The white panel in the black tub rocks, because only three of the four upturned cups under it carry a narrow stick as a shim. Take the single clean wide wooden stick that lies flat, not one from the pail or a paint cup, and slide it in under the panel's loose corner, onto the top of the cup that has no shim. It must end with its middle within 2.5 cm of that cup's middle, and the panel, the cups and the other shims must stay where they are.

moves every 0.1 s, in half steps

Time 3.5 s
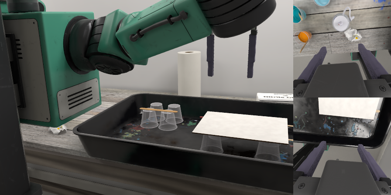C515 R551535425500600500591500458080e530492356 L406547522500600500591500458080e351483472

R499498497 L498498499
R498494499 L498494499
R498482499e500484500 L499482497e500484500
R499468497e500466500 L499466497e500466500
R499454497e502458501 L499454497e500456500
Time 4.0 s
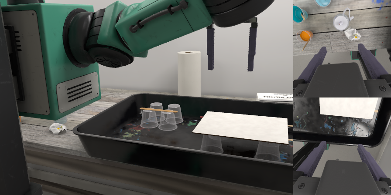C515 R551531426500600500591500458080e530489356 L406543522500600500591500458080e351479472

R498446499e503458503 L499446497e503454499
R498450499e503462503 L498452499e503458499
R499462497e500464500 L498464499e500462500
R499464497e500462500 L498464499e499462502
R498458499e500460500 L499458497e500460500
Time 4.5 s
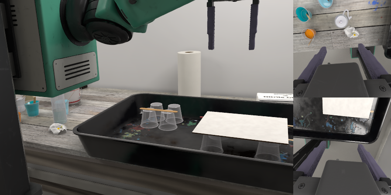C515 R551517426500600500591500458080e530478356 L406530522500600500591500458080e351468472

R498460499e502462501 L499460497e500460500
R499462497e500460500 L499462497e500460500
R499468497e497458497 L498468499e499462502
R499482497e497468497 L498482499e499474502
R498494499
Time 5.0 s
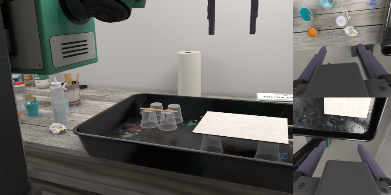C515 R551510425500600500591500458080e530467356 L406523522500600500591500458080e351458472

hold
hold
hold
R496500500500502500500
R485512519501510498500
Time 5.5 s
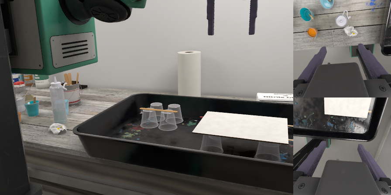C515 R550511426500600500590500456080e530467356 L406523522500600500591500458080e351458472

R470526543502520496500
R456540570502532496500
R444552587502542496500
R442552590502542495500
R445550585504540495500e555626612
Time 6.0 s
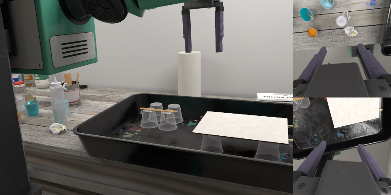C515 R537523447504600500571497429080e544480373 L406523522500600500591500458080e351458472

R445550585506542496500e529612618
R440550591504544495500e511574619
R436554594502544495500e499544616
R435556596502544495460e491518610
R436558594505546494460e485498603
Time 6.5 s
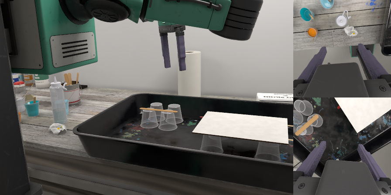C515 R521538473509600499536495407080e546499406 L406523522500600500591500458080e351458472

R440558591505546494460e476494599
R444560591504544495460e460510600
R444562591504544495483e447524595
R443566589504546495500e436526590
R445568589506546496500
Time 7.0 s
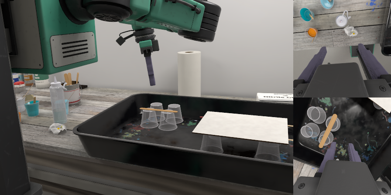C515 R505556499514599495493496400030e534502433 L406523522500600500591500458080e351458472

R448572588506544496500
R450578583504544495500
R461572568504540495500
R474560550506530496500
R486540527505518498500
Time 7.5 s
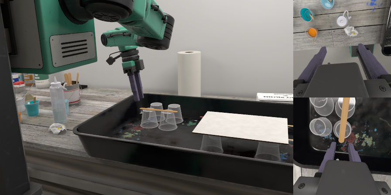C515 R494573517516598492461499408030e508507451 L406523522500600500591500458080e350458472

R499516508
R505504498504502502500 L502496495
hold
hold
R501498498
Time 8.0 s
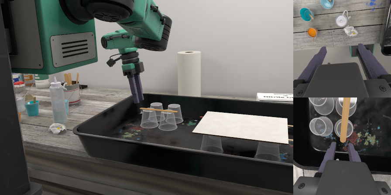C515 R494575518516598493458500409030e506508451 L406522522500600500591500458080e350458472

hold
R502502496
R505512494
R507522490
R507524490
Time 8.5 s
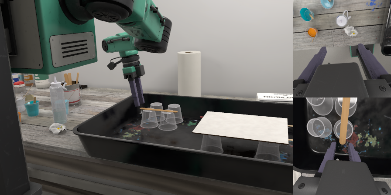C515 R494579517516598493458500409030e507509451 L406522522500600500591500458080e351458472

R506522492500500500500
R505520494
R502516496
R502506496
R502500496
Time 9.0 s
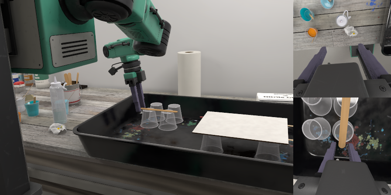C515 R495583517516598493458500409030e506511450 L406523522500600500591500458080e350458472

hold
R502498496500500500470
hold
hold
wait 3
R501496498
